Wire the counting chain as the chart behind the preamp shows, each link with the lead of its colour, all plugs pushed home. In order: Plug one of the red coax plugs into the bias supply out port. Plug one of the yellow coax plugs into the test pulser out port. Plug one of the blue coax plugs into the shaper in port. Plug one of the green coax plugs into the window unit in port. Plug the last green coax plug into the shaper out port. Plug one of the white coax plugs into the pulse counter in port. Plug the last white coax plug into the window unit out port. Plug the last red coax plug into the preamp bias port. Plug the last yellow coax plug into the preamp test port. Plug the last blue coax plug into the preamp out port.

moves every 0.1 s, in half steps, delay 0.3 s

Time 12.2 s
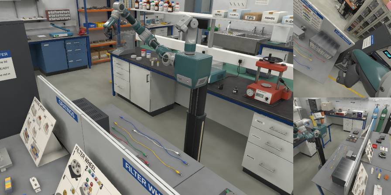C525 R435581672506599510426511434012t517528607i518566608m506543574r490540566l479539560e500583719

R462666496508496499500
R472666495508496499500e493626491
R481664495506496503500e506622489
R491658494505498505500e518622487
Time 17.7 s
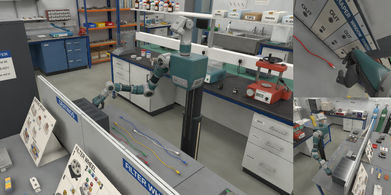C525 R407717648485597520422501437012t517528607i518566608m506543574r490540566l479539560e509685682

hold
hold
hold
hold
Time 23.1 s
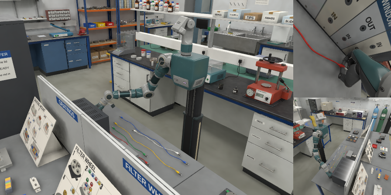C525 R403735644482597518427499431000t517538605i519558607m506544563r490542557l478542551e507685678

R568494502501406498500t503518489i504481486m500500501e484466545
R566496499501402498500t504520487i505480484r500501500
R556496492500402500500
R536498481500404500500t504520488
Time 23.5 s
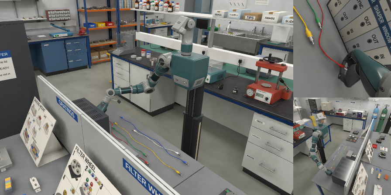C525 R414734644475597507469500405000t517537605i518557607m506545562r490543556l478542550e507679690

R517502469501410498500
R505502466499422498500
R500502471499438498500
R501506482501460498500
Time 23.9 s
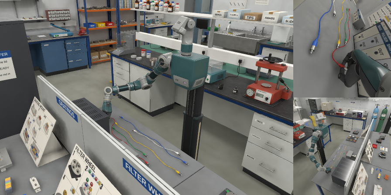C525 R425734642476596490539501408000t517538605i519557607m506545563r490543556l478542550e499673693

R503510488500476500500t503518490i504481486
R505508495t503514493i504484489m500500499r500501499
Rt502509496i503488492m500501498l500500499
Rt502507498i502490494m500500499
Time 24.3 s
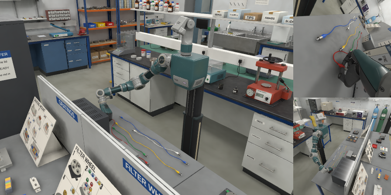C525 R425735636483597480576500435000t517538605i519557607m506545563r490543556l478542550e487670682

hold
Rt501506498i502492495l500500501
Rt500502499i500497499
R502496499t499500499i499500500l500500501
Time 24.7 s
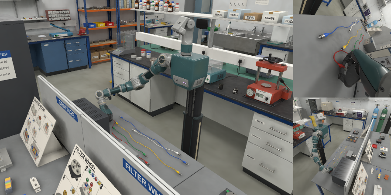C525 R425737635484597479579500439000t518537605i518557607m506546561r490544555l478542550e486670681

Rt499499499i499501500l501500500
R502494501t500499499i500502499l500500499
R504482501t500498499i499502499
R504470501502502501500t500495501i499506500m500500502r500499502l500499501
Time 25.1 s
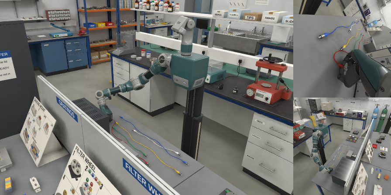C525 R425737635484597479579500438001t518535606i518558608m506545562r490544555l477542550e486670681

R504466499503516497500t500494501i499506500m500498506r500498505l501498505
R504468499505534495500t500496501m500498508r500497507l501498506
R506478500506556491500i500502500m500499508r500499504l501499504
R507490498508574488500m500500506r500497504l501498503
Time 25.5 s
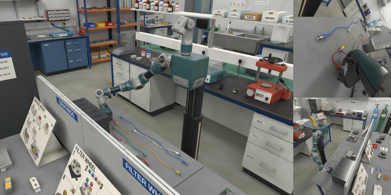C525 R425733635484597480579500438006t517533605i518561607m506545562r490544555l477542550e486669682

R509496498509590484500m500500504r500498503l501499504
R506496500507598483500m500500503r500498503
R506496500501602482500r500500502e560528516
R506498502497602481500l500500501
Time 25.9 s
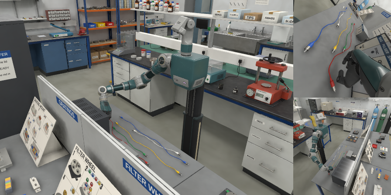C525 R426729635484598489556500417011t517529606i518566607m506543570r490541561l478540555e492671688

R506498502495602480500r500501501
R505498503491604481500r500501501e565538491
R507498504488604484500
R511498505485602488500e577552452
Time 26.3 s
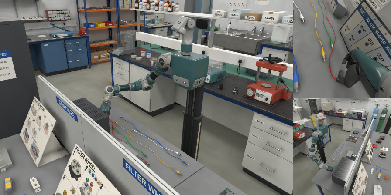C525 R427729636497600500478500403011t517529606i518566607m506543574r490539565l479539559e505676693

R511498505482602491500e579556428
R513502506481602493500e579556405
R514502504481602495500e572544403
R514502502482604499500e556526430
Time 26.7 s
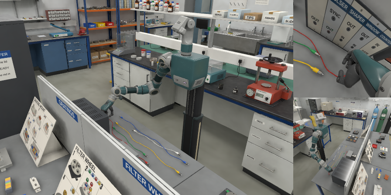C525 R428728636507599489417499445011t517529606i518566607m506543574r490540566l479539559e520686687

R514500502482602504500e542514458
R514500502483596508500e527510468
R513498499487584511500e512506472
R509498496489570510500e500504477
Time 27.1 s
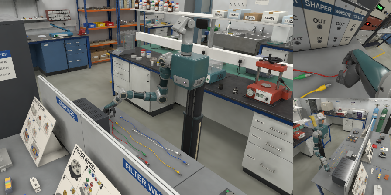C525 R430728637495596473402500518011t517529606i518566607m506543574r490540566l479539559e535695670

R507500496494552507500e490502485
R507500496497536505500e488500492
R504500499499518504500
R502500499
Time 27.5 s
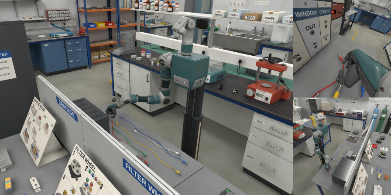C525 R431727637471592472431500572011t517529606i518566607m506543574r490540566l479539559e539696664

hold
hold
R493502504498514499500e480500499
R483508510498528499500e458498495
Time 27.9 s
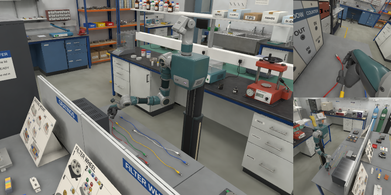C525 R431727637464590477444499583011t517529606i518566607m506543574r490540566l479539559e538696663

R471512515501544498500e436496491
R462514519501554498500e417492484
R459514520500556500500e421490464
R464516517500552500500e431488457
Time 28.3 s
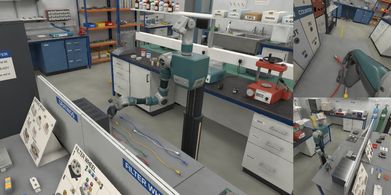C525 R428729639462590481456500590011t517529606i518566607m506543574r490540566l479539559e534696662

R476518512500540500500e447488465
R485520508500524500500e460490485
R497524505500512500500e478494496
R501524502t500503500i500498500
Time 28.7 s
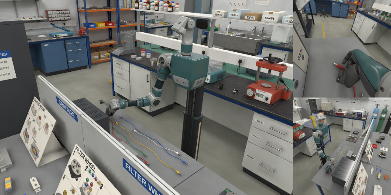C525 R419733643458591497494500600011t517529606i518566607m506543574r490540566l479539559e518694656

R502514499t500505500i500495500
R502504499
Ri501496501
Ri501496501
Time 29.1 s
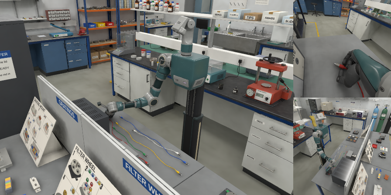C525 R418737645458591501502500600009t518530606i518565607m506543574r490540566l479539559e514693654

Ri500496501
Rt500502500i500495500
Rt500503500i500495500
Rt500503499i500496498
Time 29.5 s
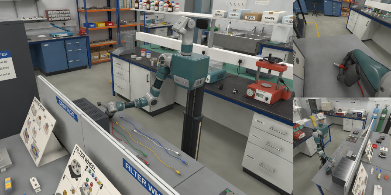C525 R418737644458591501502500600003t518534606i519560608m506543574r490540566l479539559e513693654

Rt501512494i502489493m500500497r500500498l500500498
Rt502520487i504482486r500500497l501500497
Rt503522485i505480485m500500497
Rt503523486i505479486m500500497r500500497l501501497
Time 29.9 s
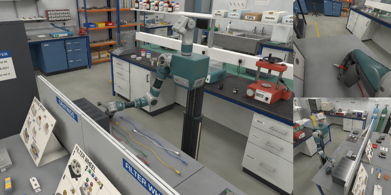C525 R418737645458591501502500600001t518534606i518557608m506543574r490540566l479539559e513693654

Rm500500497r500500497
R504504499i505479485m500500497l500500498
Rt503522485m500500497r500500497l500500498
hold
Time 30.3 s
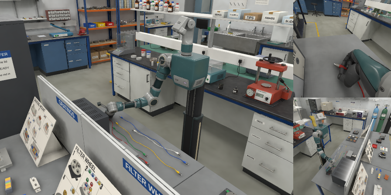C525 R418738644458591501502500600000t518536605i519557607m506543570r490540562l479540556e513693654

Rm500500497r500501497l500501498
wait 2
R504492499i505478484m500501498r499501499l500501499
R505478497
R508466492498496499500t503520486i505480485r499501499l500501499
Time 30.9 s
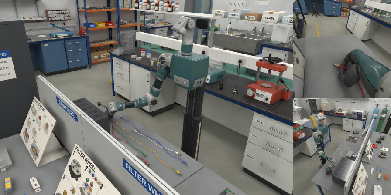C525 R418737644458591501502500600000t518536606i519557607m507544565r491541558l479540552e513693653

R518464480498492499500t502516490i504483489m500501498r500501498l500501498
R531464463496486499500t501512493i503487492m500501498
R540464444494478498500t500509495i502490494r500501499
R547468434493474496500r500501500e521504514
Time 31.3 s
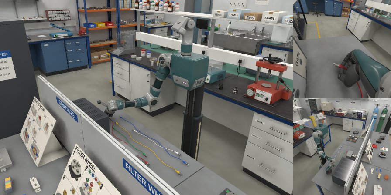C525 R419733643458591499500501600000t518536606i519556608m507545563r490542557l478542551e514693654

R548472428493472496500m500500501l500500501e510500525
R548480428493472496500t501511494i502489493e509502519
R551486427493472496500t502514492i503486491e517504505
R552490423493472494500i503487492e516504500
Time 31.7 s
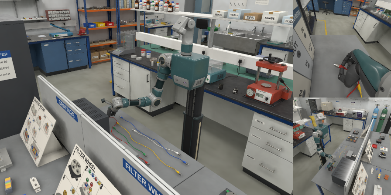C525 R427726630461591489484505599000t517536606i519556608m507545561r490543555l478542550e519695655

R552492423491470494500t502510494i501490494e504500507
R549500424493470494500t502512493i502489493e499498512
R549506426493472494500e503500503
R548514428493472494500t501511494i500489493e508504492
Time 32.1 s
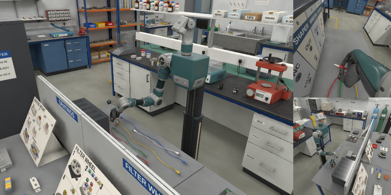C525 R438723614468592477464511593000t517536606i519556608m507545562r490543556l478542551e522695657

R542518430493474494500i498490494e500502494
R517512445495482495500t503511494e482496489
R492504461499492498500t504512493i497490494e468492487
R489502478t504515491i497488492e475494493
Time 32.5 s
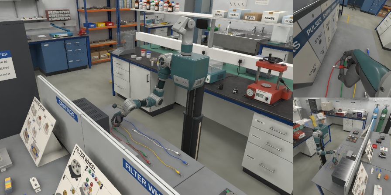C525 R448724599477592468448517584000t517535606i524555607m507545562r490543556l478542551e523695657

Rt504511494i497491495
hold
Ri499490495
R502498501i497490494
